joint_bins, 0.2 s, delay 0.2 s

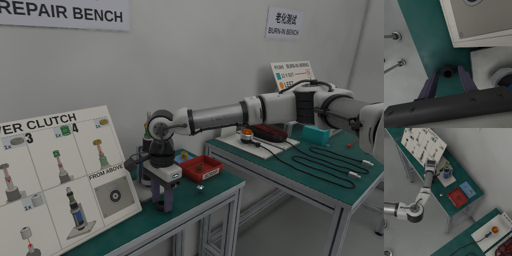R joints 30 86 -102 96 -95 79 -41, 737 156 770, -1 0 -100, 95 31 -1, 45. Torso joints 619. Camera 155 354 1204, 85 -41 -33, -42 -91 4

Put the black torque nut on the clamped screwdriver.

128 128 128 128 128 128 128 11 128
